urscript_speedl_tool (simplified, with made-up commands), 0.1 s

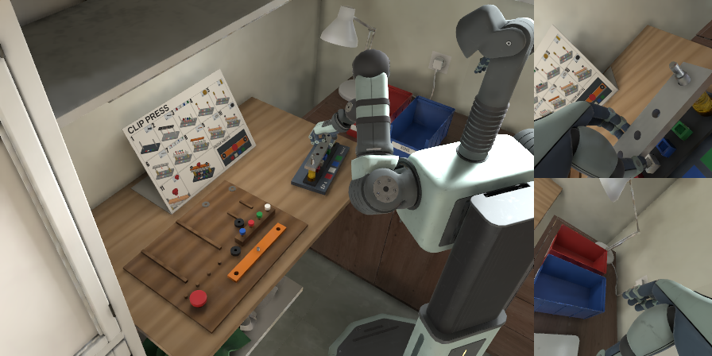R 672 774 1261, 0 100 0, -30 0 95, 81, tips 13 -10 103, 18 89 104, 3 90 105, -11 90 102. L 181 990 1209, 1 100 2, 90 0 -43, 30, tips 13 -18 104, 20 -61 105, 5 -61 105, -9 -36 47. Base. Camera 1091, 0 69 73, 100 0 0

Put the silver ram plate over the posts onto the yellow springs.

right: speedl(in_tool([0.000, 0.000, 0.000, 0.00, 0.00, 0.00]), a=5)
right: rq_move(0)
right: set_thumb([0.000, 0.000, 0.000])
right: set_index([0.000, 0.000, 0.000])
right: set_middle([0.000, 0.000, 0.000])
right: set_ring([0.000, 0.000, 0.000])
left: speedl(in_tool([-0.001, -0.008, 0.011, 0.00, 0.00, 0.00]), a=5)
left: rq_move(206)
left: set_thumb([-0.003, 0.060, 0.040])
left: set_index([0.002, -0.025, 0.021])
left: set_middle([0.008, -0.025, 0.015])
left: set_ring([0.000, 0.000, 0.000])
set_base([0.000, 0.000, 0.00])
